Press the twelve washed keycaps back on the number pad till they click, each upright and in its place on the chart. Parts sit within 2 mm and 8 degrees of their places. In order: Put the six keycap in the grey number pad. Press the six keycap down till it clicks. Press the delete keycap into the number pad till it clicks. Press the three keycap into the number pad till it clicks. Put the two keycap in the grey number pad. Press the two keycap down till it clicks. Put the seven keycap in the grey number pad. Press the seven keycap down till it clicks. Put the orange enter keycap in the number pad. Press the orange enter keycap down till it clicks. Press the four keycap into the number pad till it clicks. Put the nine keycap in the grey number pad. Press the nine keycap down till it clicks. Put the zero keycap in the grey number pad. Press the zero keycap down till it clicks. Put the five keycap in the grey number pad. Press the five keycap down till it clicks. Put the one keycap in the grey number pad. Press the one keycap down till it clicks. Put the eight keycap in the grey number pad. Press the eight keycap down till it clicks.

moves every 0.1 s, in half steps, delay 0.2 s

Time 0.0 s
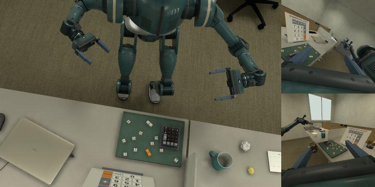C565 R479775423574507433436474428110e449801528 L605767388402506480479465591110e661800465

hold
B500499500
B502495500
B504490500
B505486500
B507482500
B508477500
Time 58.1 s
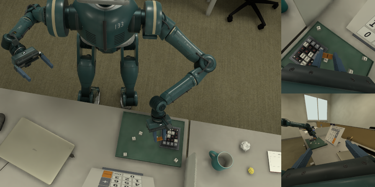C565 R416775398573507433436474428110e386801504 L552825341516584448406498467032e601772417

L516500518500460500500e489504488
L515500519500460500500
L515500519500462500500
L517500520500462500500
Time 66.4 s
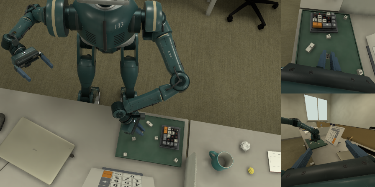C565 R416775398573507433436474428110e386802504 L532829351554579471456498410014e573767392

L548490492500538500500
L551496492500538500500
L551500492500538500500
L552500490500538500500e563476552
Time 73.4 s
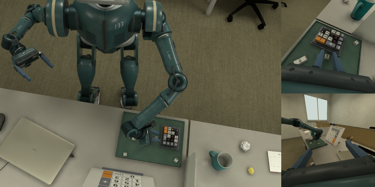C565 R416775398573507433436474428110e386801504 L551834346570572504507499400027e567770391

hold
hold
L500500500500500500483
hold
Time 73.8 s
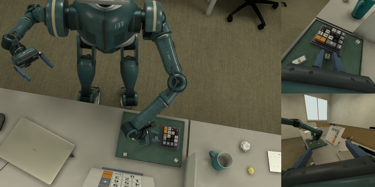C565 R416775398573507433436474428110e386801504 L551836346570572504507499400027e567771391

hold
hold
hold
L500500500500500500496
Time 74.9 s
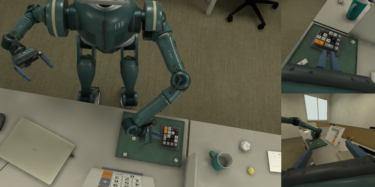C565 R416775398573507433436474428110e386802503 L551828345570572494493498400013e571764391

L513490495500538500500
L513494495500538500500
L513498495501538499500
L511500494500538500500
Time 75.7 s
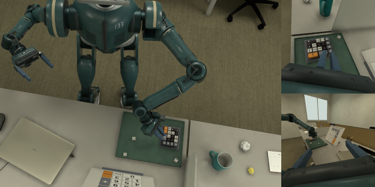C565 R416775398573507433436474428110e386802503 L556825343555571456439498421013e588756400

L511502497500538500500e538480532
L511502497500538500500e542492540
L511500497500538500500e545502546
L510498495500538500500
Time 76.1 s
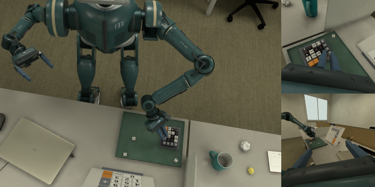C565 R415775398573507432436474428110e386802503 L558825342540571442418499442013e597754407

L508500497500538500500
L511500497500538500500
L511500497501538501500
L510500498500538503500
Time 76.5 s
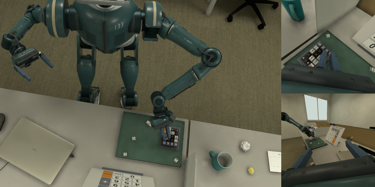C565 R416775398573507433436474428110e386802503 L560824342522570432405499468013e605753417

L510502498499538501500
L510506498500538500500
Re501500499 L507510498500538500500e517508537
L504512498500532500500e511508526
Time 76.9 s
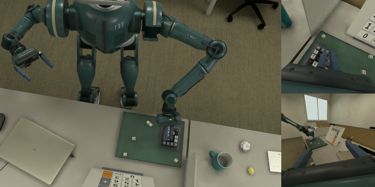C565 R416775398573507433436474428110e386802503 L562825341501570429400499497013e611752427

L503512500500522500500e506508517
L500506500500512500500
hold
L503500500
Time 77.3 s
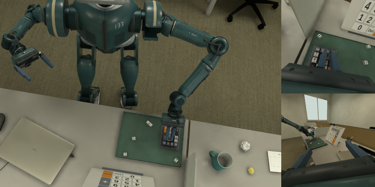C565 R416775398573507433436474428110e387802503 L563827341488570430401499515013e613754432

L503502500500500500500
L500500500
hold
hold
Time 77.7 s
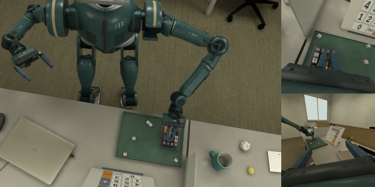C565 R416775398573507433436474428110e386802503 L563827341488570430401499515013e613754432

hold
L497500500
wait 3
L501508499
L501514499
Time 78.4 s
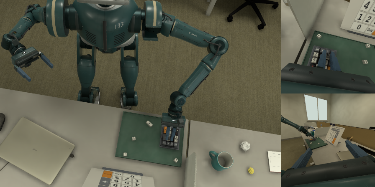C565 R416775398573507433436474428110e386802503 L563827341488570430401499515013e613754432

L500512500
L500506500
L500504500
hold
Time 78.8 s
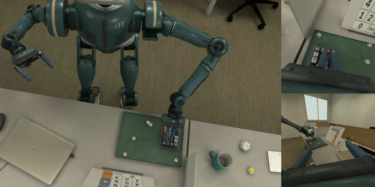C565 R416775398573507433436474428110e386802503 L563829341488570430401499515013e612755431

hold
hold
L500500500500500500510
L500500500500500500506
hold
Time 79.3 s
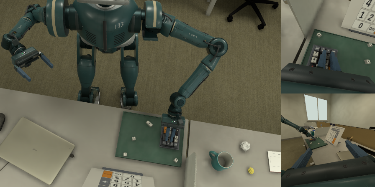C565 R416775398573507433436474428110e386802503 L563829341488570430401499515013e612755431

hold
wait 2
L500496500
L500492500500500500480
hold
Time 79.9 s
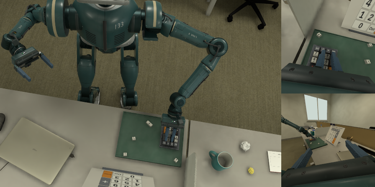C565 R416775398573507433436474428110e386802503 L563829341488570430401499515019e612755431

hold
hold
hold
hold
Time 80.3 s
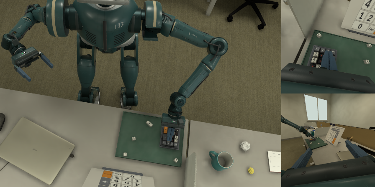C565 R416775398573507433436474428110e386802503 L563828341488570430401499515000e613755431

hold
L500506500
L500512500
L500514500
L500516503
hold
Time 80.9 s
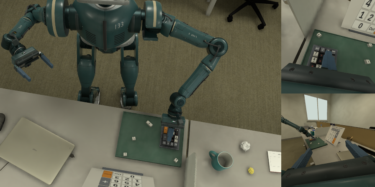C565 R416775398573507433436474428110e386802503 L563829341488570429401499515000e612756431

hold
L503514503
hold
L503512503
L503502503
L500492503503498500500
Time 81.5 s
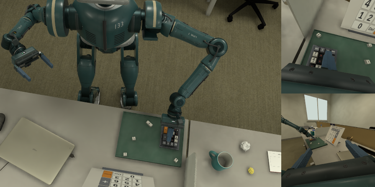C565 R415775398573507432436474428110e387802503 L562830341488569429401499516000e612756431

L499484501503488500500
L495480506501476501527
L485484516500468500500
L474488525501464499500
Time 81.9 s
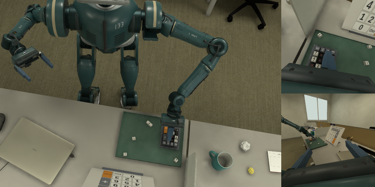C565 R416775398573507432436474428110e386802503 L562827342494570429400498506002e612756431

L465494533503462500500e478504456
L461498537501460501500
L460498542500460500500
L458500543501462499500
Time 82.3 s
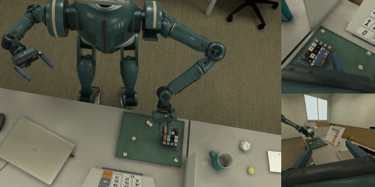C565 R416775398573507433436474428110e386802503 L555825348514571431403497478027e608757423

L458504543501462499500
L460510542501462501500
L464520537501462501500
L472528531501462499500
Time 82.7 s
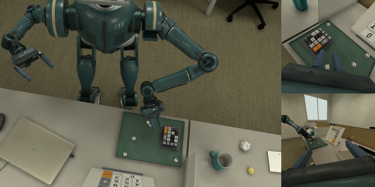C565 R416775398573507433436474428110e386802503 L546826358532572439413497451027e599762410

L480528522501466499500e447524460
L488524513501472501500e460504469
L495514506500484500500e476498481
L499504501500494500500
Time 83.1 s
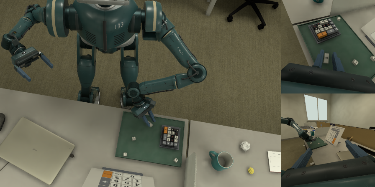C565 R416775398573507433436474428110e387801503 L542832363546573450429497430027e588767401

L500500500
hold
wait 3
L501500499
hold
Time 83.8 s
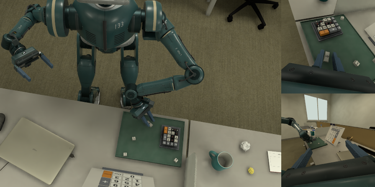C565 R416775398573507433436474428110e387802504 L542833364548573451430497428027e587768401

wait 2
L500508500
L500514500
L500514500
L500508503
L500504503
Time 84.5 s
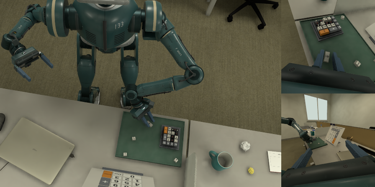C565 R416775398573507433436474428110e387802503 L542834363548573451430497428027e586769401

hold
L500500500500500500483
hold
hold
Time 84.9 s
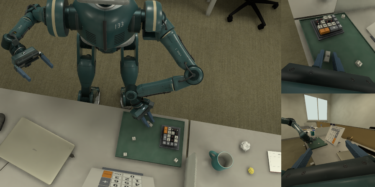C565 R416775398573507433436474428110e387802503 L542835364548573451430497428026e586769401

hold
hold
L500500500500500500496
hold
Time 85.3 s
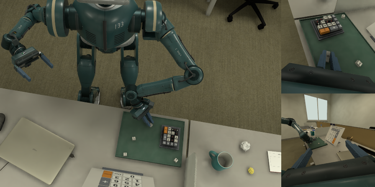C565 R416775398573507433436474428110e387802503 L542835364548573451430497428013e586769401

hold
L507476498500490500500e498470490
L518452495500480500500e499454489
L539452490500472500500
L566466484500464500500
L590480479501462499500
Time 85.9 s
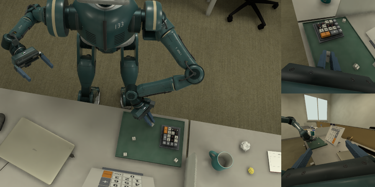C565 R415775398573507433436474428110e387802504 L545829363552573456438497422013e587762400

L599490474500462500500
L594502477500462500500
L578510482500462500500
L555512487499468499500
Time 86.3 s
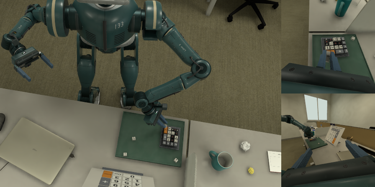C565 R416775398573507433436474428110e387802504 L564825357562573473463498407013e594761406

L531510493499476499500
L514506496500488500500
hold
hold
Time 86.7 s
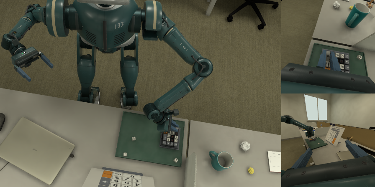C565 R416775398573507432436474428110e387802504 L575828355567573488484498401013e594762406

L500500500
L500502500
L500508500
L500512500
L500512500e496500496
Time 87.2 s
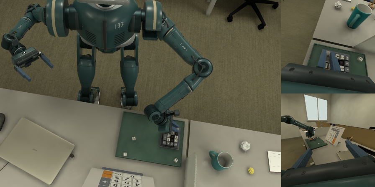C565 R416775398573507433436474428110e387802504 L575828355567573488484498401013e594763406

L500508500e497498497
Le499500499
hold
L500500500
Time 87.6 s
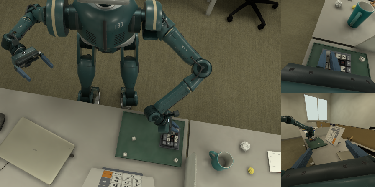C565 R416775398573507433436474428110e387801504 L575830355567573488484498401013e594763406

hold
L500500500500500500510
L500500500500500500506
hold
hold
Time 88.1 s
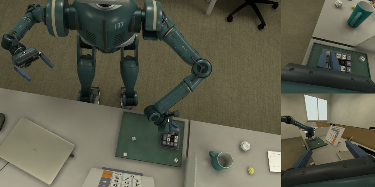C565 R416775398573507433436474428110e387801504 L575830355567573488484498401020e594763406

hold
hold
L499496501
L499494501500498500480
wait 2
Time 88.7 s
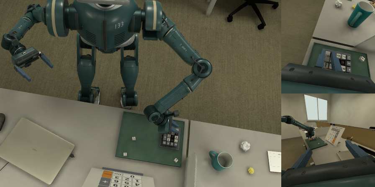C565 R416775398573507433436474428110e387801504 L575830355567573488484498401016e594762406

hold
hold
L500504500
L500510500
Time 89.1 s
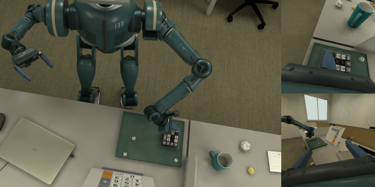C565 R416775398573507433436474428110e387801504 L575830355567573488485498401000e594762406

L500514500
L500516500
L500516500
L500516500501502501500
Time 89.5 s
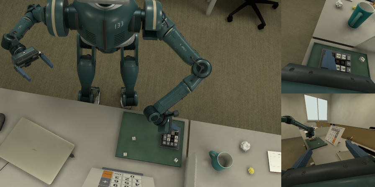C565 R415775398573507433436474428110e387801504 L575830355567573488485498401000e593763405

hold
hold
L500504500
L500494500
L494486497502500504500
